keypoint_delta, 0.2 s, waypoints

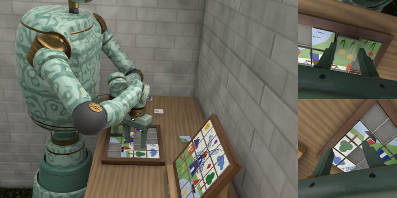R -19 636 1030, 0 100 -1, -85 0 53, 60. L -107 672 1200, 0 100 -1, -3 1 100, 47. Base. Camera 1504, 2 40 91, 100 -5 0

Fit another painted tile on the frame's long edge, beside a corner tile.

R501500500499499500500499501 L500501500499500494499500504 B500500500
